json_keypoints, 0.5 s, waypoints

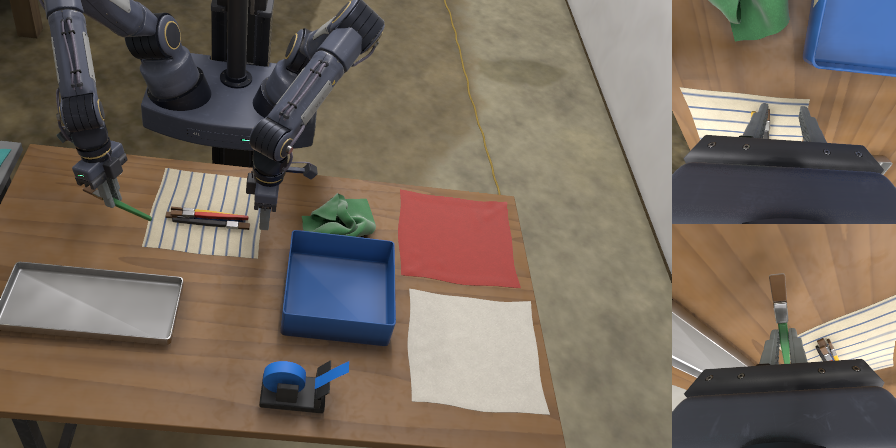R 521 -205 82, 8 19 -98, -91 42 0, 13. L 528 134 86, 0 -1 -100, 100 0 0, 44. Base. Camera 1624 181 1248, -68 7 -73, -3 99 12
{"right": {"points": [510.4, -227.4, 199.0, 535.5, -211.5, 81.5, 505.5, -197.7, 81.6]}, "left": {"points": [528.1, 134.3, 206.4, 560.1, 133.6, 86.4, 496.0, 133.7, 86.5]}, "base": [0.0, 0.0, 0.000]}

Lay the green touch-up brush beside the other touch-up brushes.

{"right": {"points": [510.9, -217.8, 199.2, 533.0, -199.8, 81.7, 506.4, -189.3, 81.8]}, "left": {"points": [527.5, 133.5, 206.3, 558.2, 133.3, 86.4, 497.1, 133.4, 86.3]}, "base": [0.0, 0.1, 0.000]}
